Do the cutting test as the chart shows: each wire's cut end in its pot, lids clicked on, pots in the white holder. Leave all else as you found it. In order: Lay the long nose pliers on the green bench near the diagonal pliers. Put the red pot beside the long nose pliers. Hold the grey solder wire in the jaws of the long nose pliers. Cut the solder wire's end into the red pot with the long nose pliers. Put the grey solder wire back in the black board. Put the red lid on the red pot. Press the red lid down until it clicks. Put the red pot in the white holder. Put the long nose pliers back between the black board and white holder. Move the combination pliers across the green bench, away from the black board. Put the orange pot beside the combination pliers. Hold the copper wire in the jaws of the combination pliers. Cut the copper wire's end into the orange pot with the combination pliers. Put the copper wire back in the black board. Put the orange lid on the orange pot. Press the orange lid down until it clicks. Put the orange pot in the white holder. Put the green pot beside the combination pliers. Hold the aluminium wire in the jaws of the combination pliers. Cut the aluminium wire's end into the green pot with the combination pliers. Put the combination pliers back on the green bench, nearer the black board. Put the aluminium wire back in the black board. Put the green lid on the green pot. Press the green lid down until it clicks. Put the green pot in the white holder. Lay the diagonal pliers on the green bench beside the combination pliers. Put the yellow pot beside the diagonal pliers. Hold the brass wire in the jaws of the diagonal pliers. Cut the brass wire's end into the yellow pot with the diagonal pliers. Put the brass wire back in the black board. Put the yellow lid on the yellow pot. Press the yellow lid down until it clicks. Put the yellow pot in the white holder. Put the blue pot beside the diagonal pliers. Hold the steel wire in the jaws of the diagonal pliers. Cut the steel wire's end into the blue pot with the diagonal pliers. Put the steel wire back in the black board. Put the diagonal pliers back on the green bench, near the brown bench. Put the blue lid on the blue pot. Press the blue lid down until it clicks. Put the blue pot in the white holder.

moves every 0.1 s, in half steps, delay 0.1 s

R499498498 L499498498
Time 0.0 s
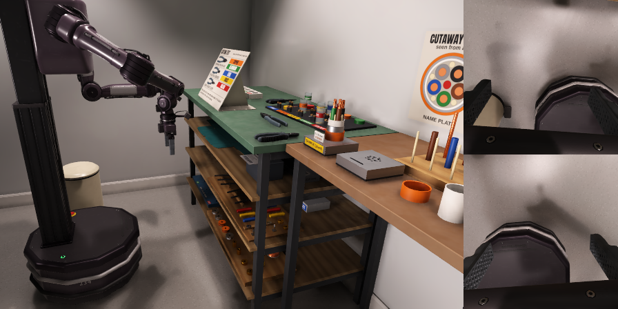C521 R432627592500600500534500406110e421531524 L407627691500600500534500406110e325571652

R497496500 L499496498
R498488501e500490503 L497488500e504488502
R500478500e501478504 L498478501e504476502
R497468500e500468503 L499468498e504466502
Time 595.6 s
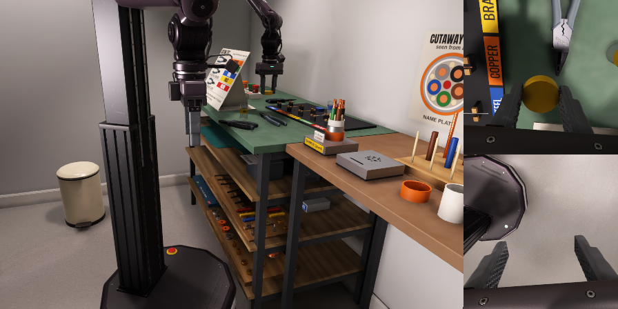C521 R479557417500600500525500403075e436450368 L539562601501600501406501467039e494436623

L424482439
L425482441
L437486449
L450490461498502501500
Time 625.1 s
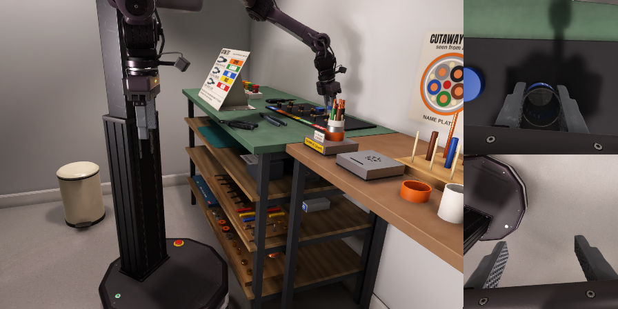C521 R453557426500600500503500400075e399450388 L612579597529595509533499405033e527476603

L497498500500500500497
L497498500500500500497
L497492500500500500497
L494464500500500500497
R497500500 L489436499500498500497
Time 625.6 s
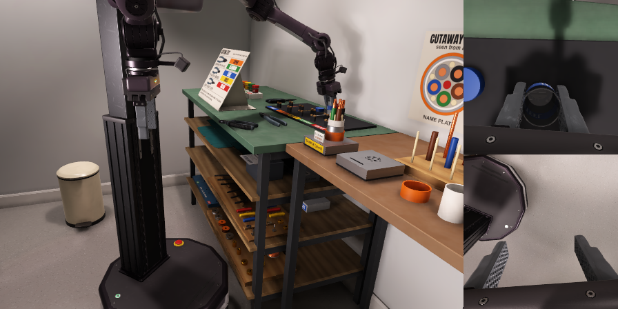C521 R453557426500600500503500400075e399450388 L612579597529595509533500405033e527476603

L465426496500500500497e481442551
L437434494500500500497
L411460492500500500497
L397486488500500500497
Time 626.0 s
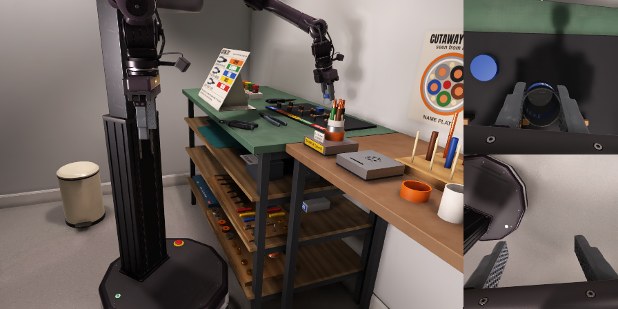C521 R453557427500600500503500400075e399450388 L605565596529595510533500406033e523463614

L393500486500500500497
L393502486500500500497
L393502486498500501497
L395502488498500501497
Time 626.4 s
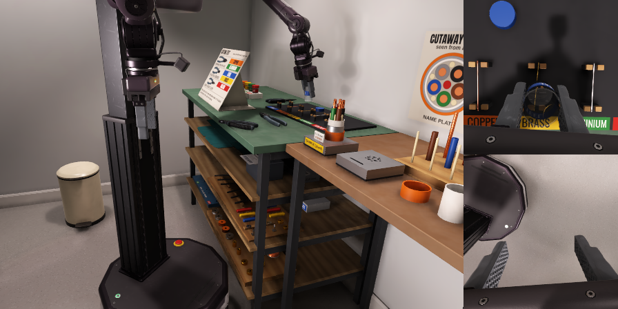C521 R452557426500600500503500400075e399450388 L582563594530595510533500406033e517447621

L395502488500500500497
L395502488500500500497
L395502488500500500497
L396502489500500500497
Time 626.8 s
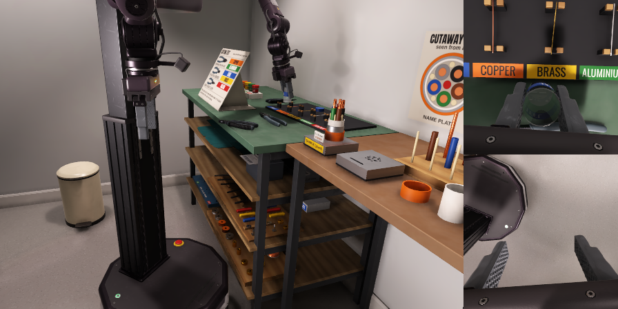C521 R453557426500600500503500400075e399450388 L559564591529595510533500406033e516435621

L395502488500500500497
L395502488500502500497
L394504491500502500497
L397506491500500500497
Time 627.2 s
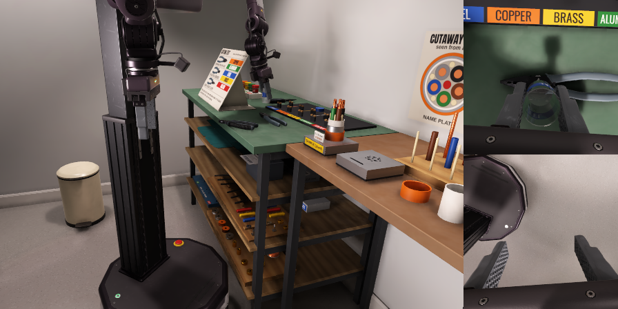C521 R453557426500600500503500400075e399450388 L536565588529595510533500406033e517431621

L409512489500500500497
L427514492499500498497
L459510496499500498497
L486504499500500500497
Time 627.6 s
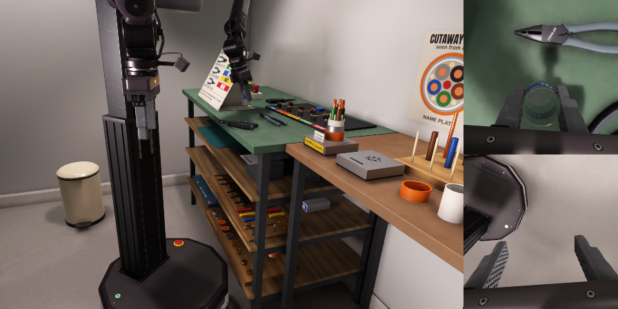C521 R452557426500600500503500400075e399450388 L517567586529595510533500406033e516437622

L498500501498500501497
L500498500500500500497
L500500500500500500497
L497500500500500500497
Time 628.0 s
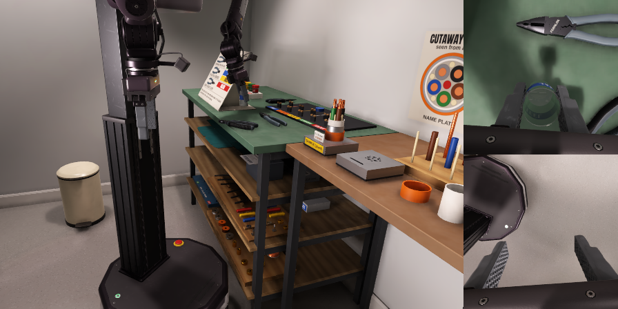C521 R453557426500600500503500400075e399450388 L515567586529595510533500406033e516438622

hold
L497498500500500500497
L499510498500500500497
L499528498500500500497
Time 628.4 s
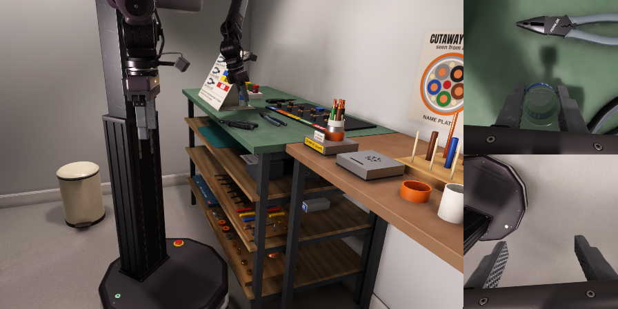C521 R453557426500600500503500400075e399450388 L515568585529595510533500406033e516438622

L500542500500500500497
L500544500500500500497
L497542500499500498497
L497538500499500498497
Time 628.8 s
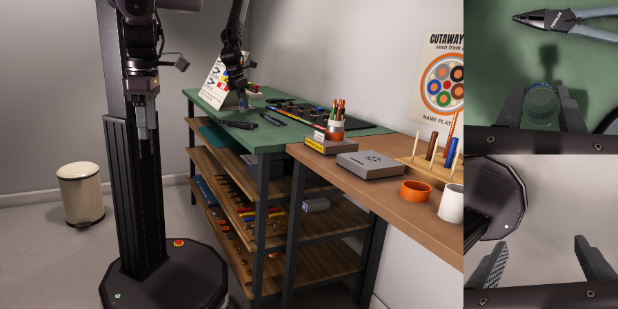C521 R453557426500600500503500400075e399450388 L515576585529595510533500406033e514446623

L497528500
L500510500500500500497
L498500501500500500497
hold
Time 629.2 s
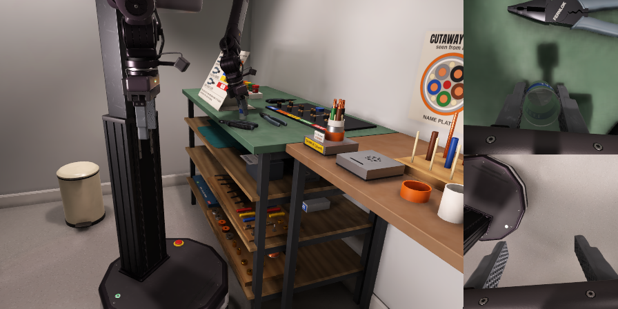C521 R452557426500600500503500400075e399450388 L515582585529595510533500406033e512452623

hold
L497500500500500500515
hold
hold
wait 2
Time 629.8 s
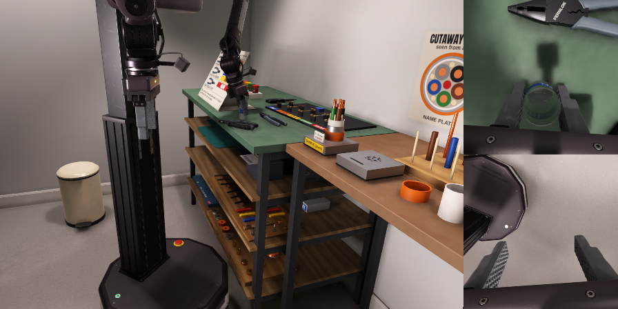C521 R453557426500600500503500400075e399450388 L515582585529595510533500406041e512452623

hold
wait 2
L497480500
L494446500
L503422503
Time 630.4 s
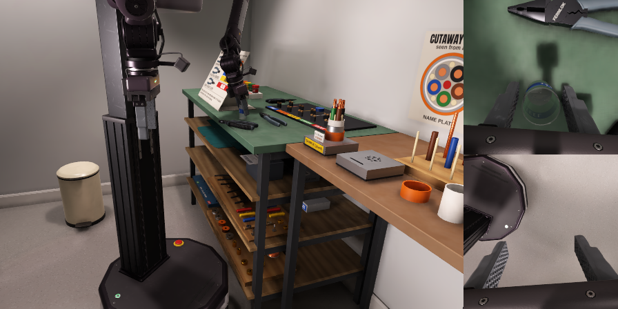C521 R453557426500600500503500400075e399450388 L515580585529595510533499406048e513451623

L521412509500498503500
L547426518498498507500
L573458532497500508500
L583484550496498511500
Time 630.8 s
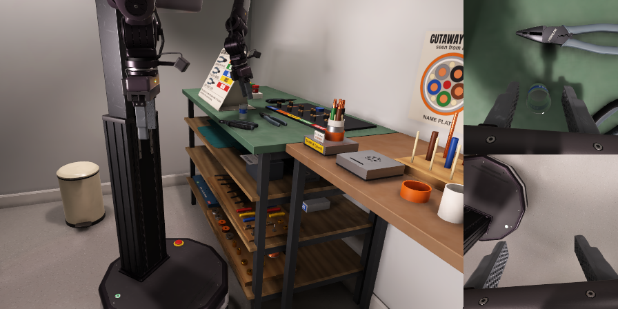C521 R452557426500600500503500400075e399450388 L520563587527596509534500406048e517430620

L582496567496496514500
L575500575495496512500
L571502579495498512500
L566504580495498512500
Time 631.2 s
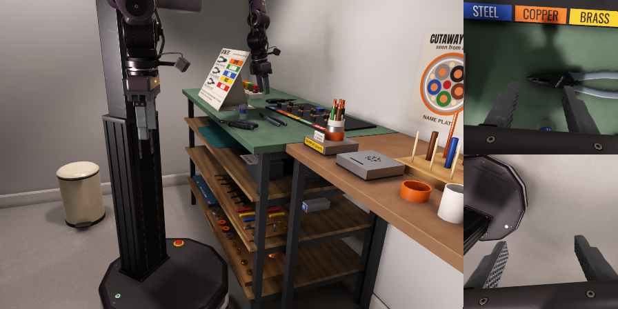C521 R453557426500600500503500400075e399450388 L538561600518598507536500407048e517420618

L565504581496498511500
L560504585496498511500
L554504588495498512500
L545504583495498512500
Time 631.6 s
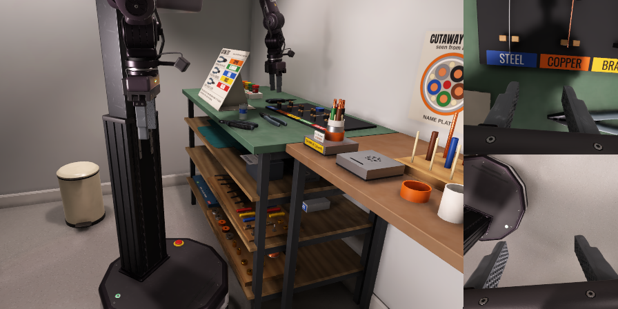C521 R453557426500600500503500400075e399450388 L553562619509600503537500407048e517423619

L539504572496498511500
L523502549497498508500
L509498519
L500496503
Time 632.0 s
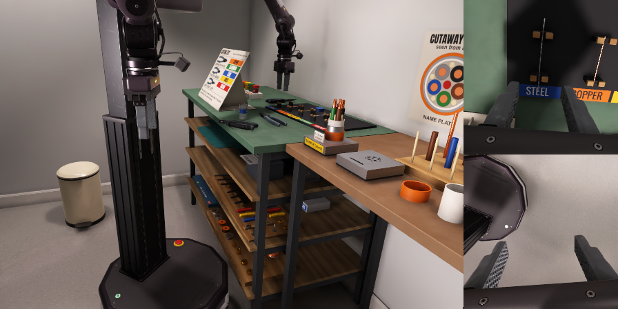C521 R453557427500600500503500400075e399450388 L562563634500600499538499408048e517433621

hold
hold
hold
L517526507502500499464
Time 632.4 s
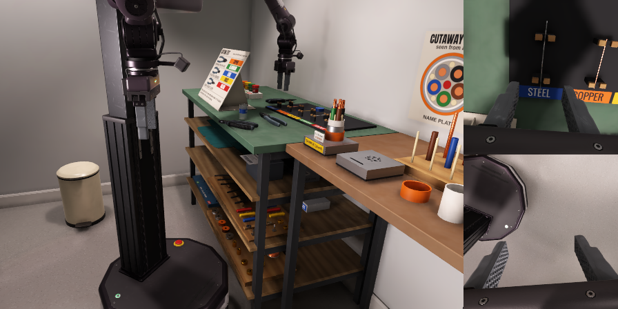C521 R452557426500600500502500400075e399450388 L562563635500600499539500408048e517433621

L532552512
L526560512
L519554507
L510548502
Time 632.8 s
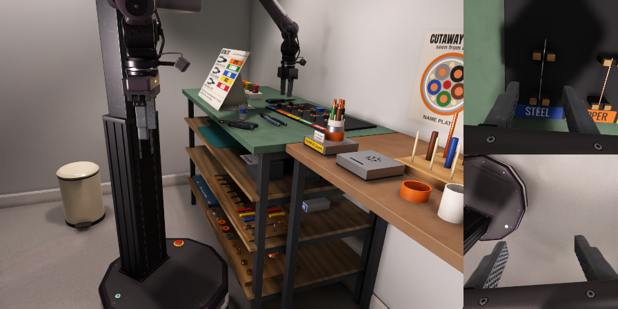C521 R453557426500600500503500400075e399450388 L567572637500600500539500408046e516448622

L502538499
L497520500
L497504500
hold
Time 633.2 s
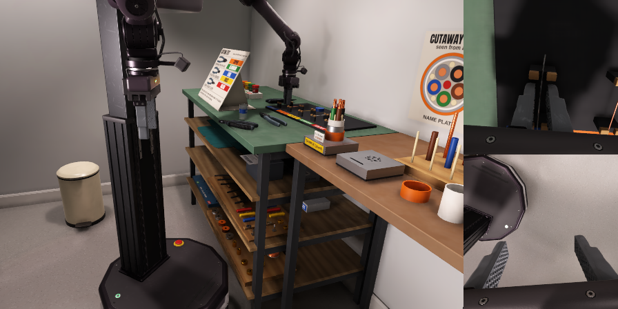C521 R453557426500600500503500400075e399450388 L569581637500600500539500408012e516460620

L497498500
L497498500500500500497
hold
hold
hold
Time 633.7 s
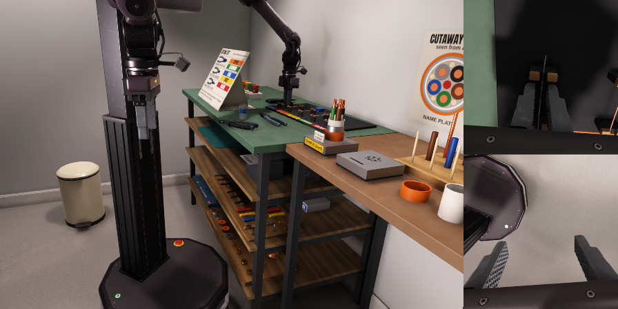C521 R453557427500600500503500400075e399450388 L569581637500600500539500408011e516461619

L497498500500500500497
L497498500
L497498497502500499497
hold
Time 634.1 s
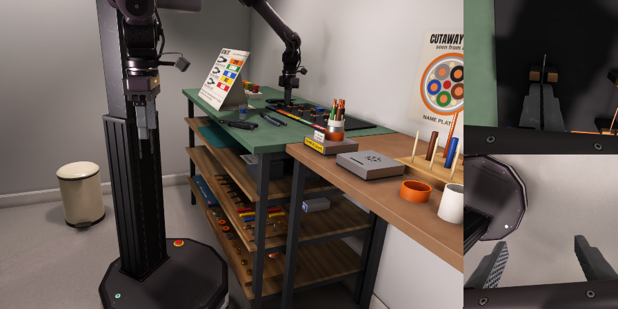C521 R453557426500600500503500400075e399450388 L569581637500600500539500408001e516461619

L497498500500500500500
hold
hold
hold
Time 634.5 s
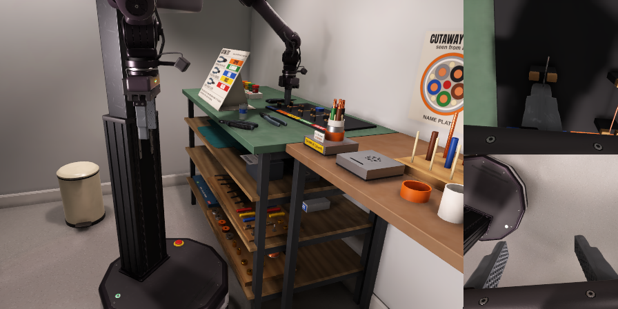C521 R453557426500600500503500400075e399450388 L569581637500600500539500408000e516461619

hold
L496496498
hold
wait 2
R511502509500486500460 L497464500
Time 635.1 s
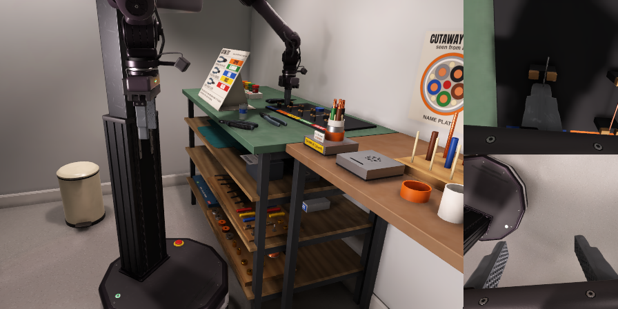C521 R453557426500600500503500400075e399450388 L569581637500600500539500408000e516460620

R524504519500472500460 L497430497502500499500
R533506527500466500460 L488426476503506495500
R539506530500464500460 L474440448504510489500
R544506533500466500460 L464458433506516482500
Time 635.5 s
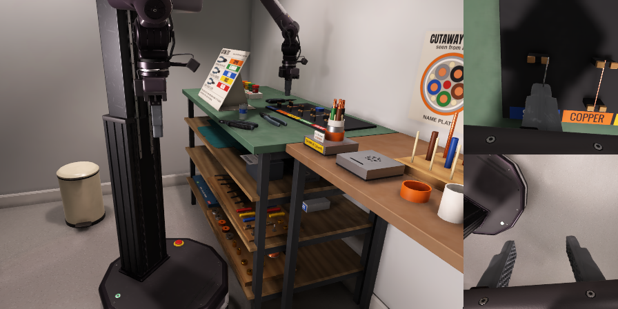C521 R459558432500600500523500403049e407454386 L567569634503600502536501407000e517444622

R546506535500466500460 L463472429506522476500
R547506536500466500469 L463482426506524474500
R547506539500466500500e582524506 L463484426505524472500
R547506539500466500500e580520510 L463482426502524472500
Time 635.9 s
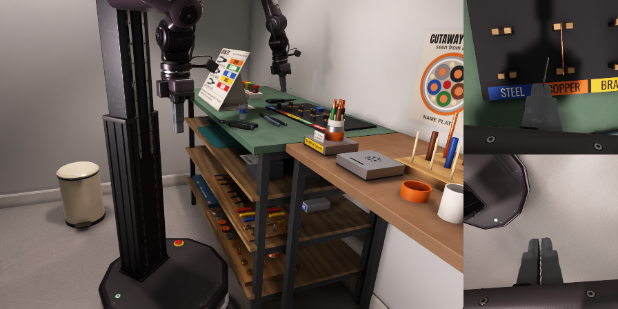C521 R470559439500600500548500412000e423461386 L560563618522597506520501402000e519425618

R545508537500466500500e574520513 L464482425502524472500
R545508537500466500500 L466482424502522472500
R546506535500466500500 L465480422499522472500
R547506536502466499500 L463480424499524472500
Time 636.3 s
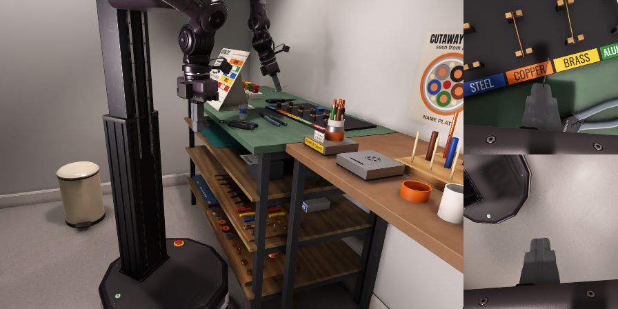C521 R480561448499600500569500428000e440466389 L553559601543590502503500400000e519421617

R545506537502466499500 L463482424498524470500
R545506537499464498500 L465480422496524471500
R547506536499466498500 L465478422495524473500
R547506536500466500500 L465478422494524471500
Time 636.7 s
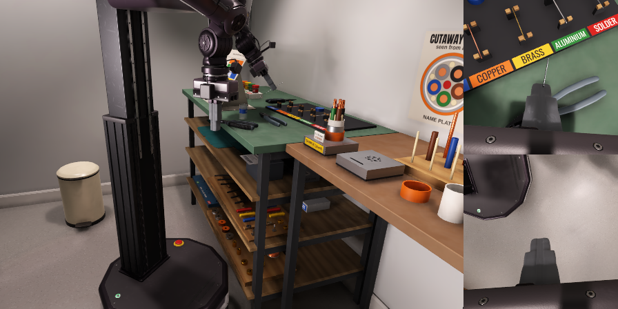C521 R491563456500600500586500449000e454469395 L545555585560580491485500401000e518429619

R546506535500466500500 L463478421492524470500
R542506533502466499500 L463478421491524471500
R537506531502466499500e546496532 L462478419491524471500
R531504524500466500500 L459478419491524471500
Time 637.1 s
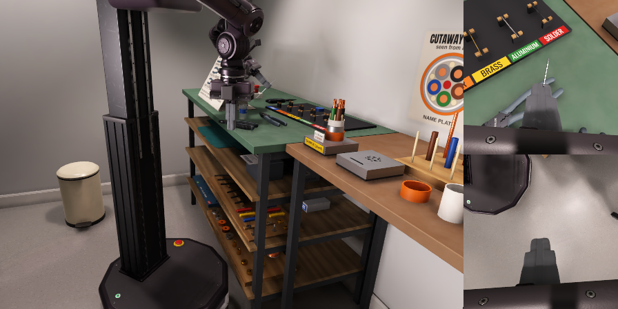C521 R501564464500600500596500473000e466471403 L538550568572565475468500405000e513446623

R524502519500468500500 L461478420488524471500
R512500511500480500500 L461476420486524472500
L459476419486524475500
L456478419485524476500e456548498
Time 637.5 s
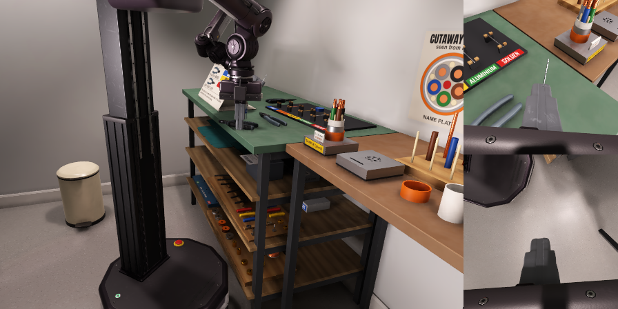C521 R506565468499600500600501492000e472470408 L529546550578546457452500413000e505463624

L456478419483524477500e449542499
L453478421483524477500e451538498
L456476422480524477500e459538493
L457478426482524479500
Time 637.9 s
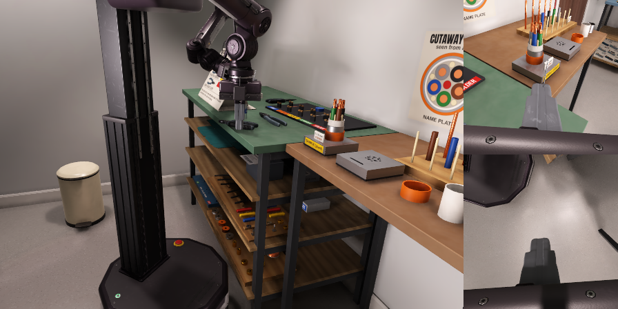C521 R506565467500600500600500492000e472470408 L520541532575526439437500423000e494473623

L459478427480524480500
L463480439479524481500
L472484455480522483500
L482490476488514489500
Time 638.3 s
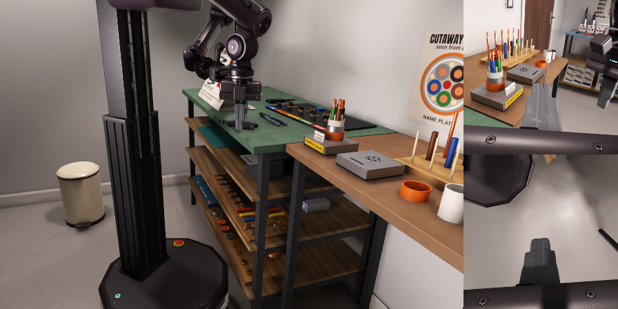C521 R506565467499600500600501492000e472470408 L512536518565505424424500435000e489481620

hold
L497498500500502500500
L497500500
hold
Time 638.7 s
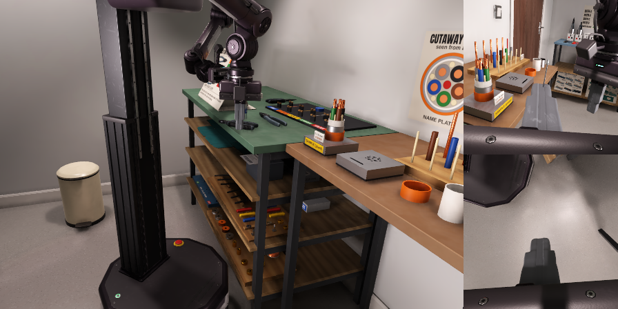C521 R506565467500600500600500492000e472470408 L511536516561500421421500439000e489483619

B500500502
B500499511
B501498525
B501497541
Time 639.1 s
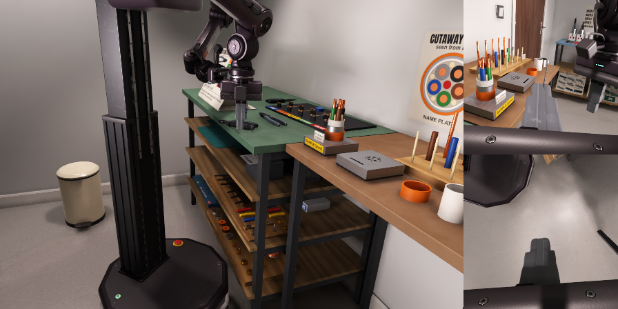C521 R507565469500600500600500494000e474470408 L511536517563500422422500437000e488483620

B501496554
B502495563
L497498500 B502495567
B502495568
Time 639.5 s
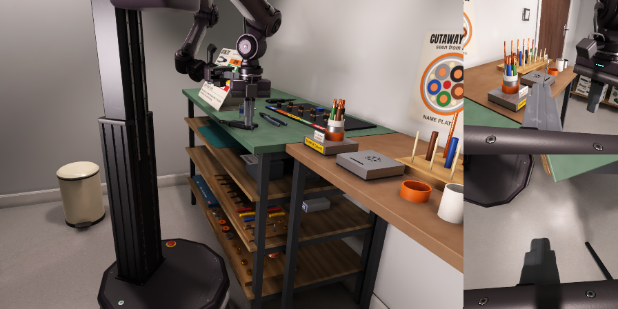C521 R514565480500600500599500511000e490470413 L509536528576500434434500424000e471483625

B502496565
B502496558
B501497547
R499500498502500499500 B500497533
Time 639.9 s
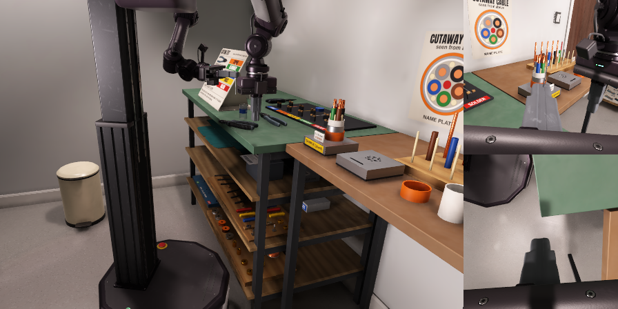C521 R519565493500600499595501530000e509470424 L506536540587500450450500413000e449483627

B500499518
hold
R497498497
B500500501
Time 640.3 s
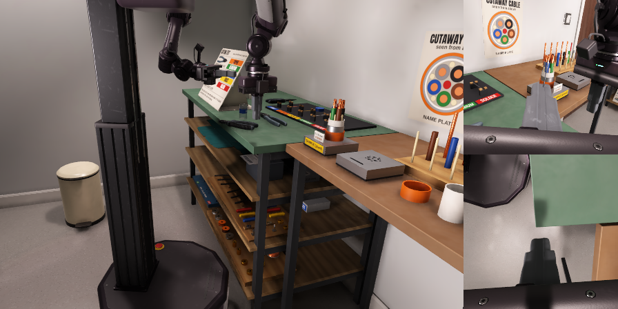C521 R520565497500600500594500535000e515470428 L504536543589500454454500411000e441483627

B500499503
B500499504
B500500505
B500500506
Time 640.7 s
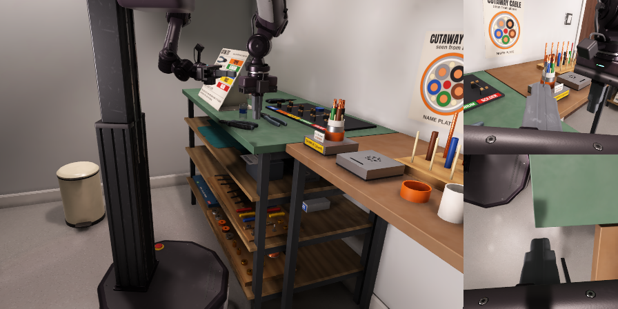C521 R520565497500600500594500535000e515470428 L504536543589500455455500411000e441483627

B500499507
B500499508
B501499509
B501499510
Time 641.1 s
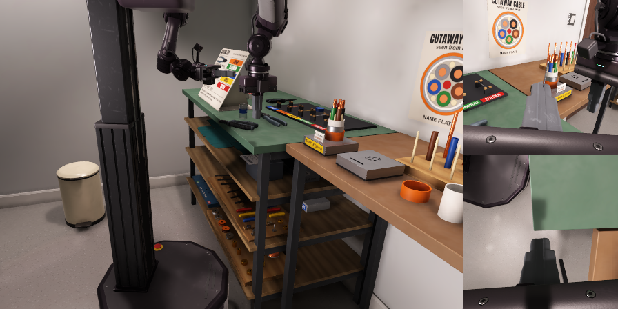C521 R521565499500600500593500538000e517470430 L503536545590500457457500410000e438483627

B500499511
B500500511
B500500512
B500499513
